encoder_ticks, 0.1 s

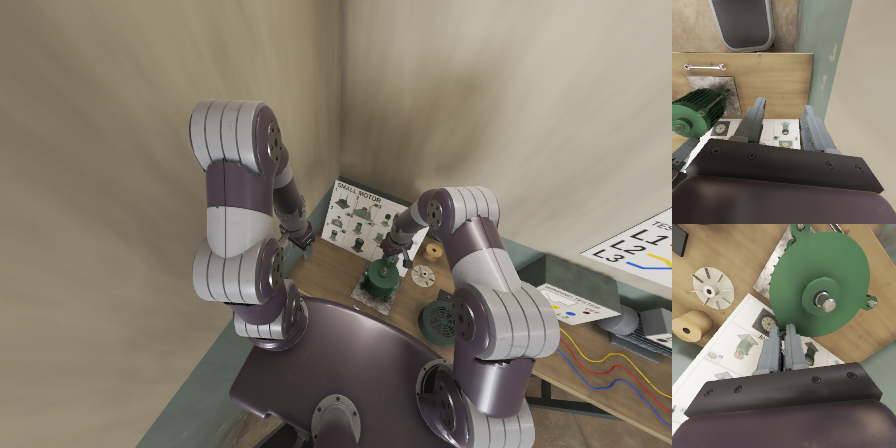R joints -25 39 34 84 0 24 -18, 427 -19 188, 0 0 -100, -67 74 0, 10. L joints 18 5 30 131 0 15 -34, 284 265 298, 0 0 -100, 28 96 0, 50. Torso joints 903. Base. Camera 8 29 948, 52 21 -83, 38 -92 0
1766,2487,2435,2999,2049,2317,1848,10,2258,2105,2388,3533,2043,2216,1661,50,903,0,0,2048

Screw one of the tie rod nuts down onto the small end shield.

1764,2488,2434,2998,2046,2319,2176,9,2257,2106,2388,3532,2043,2216,1662,50,904,0,0,2048
